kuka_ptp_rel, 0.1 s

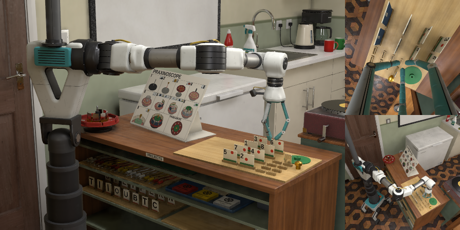R joints 76 109 -84 93 95 -81 14, 252 -772 931, 0 1 -100, 87 -50 0, 18, tips 0 -15 199, 13 8 200, -13 8 199. Torso joints 364. Base. Camera -1827 -902 1543, 94 24 -25, 24 -97 0

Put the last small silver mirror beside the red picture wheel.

PTP_REL {A1 -0.45, A2 -1.07, A3 -0.67, A4 -3.37, A5 0.51, A6 0.63, A7 -3.20}
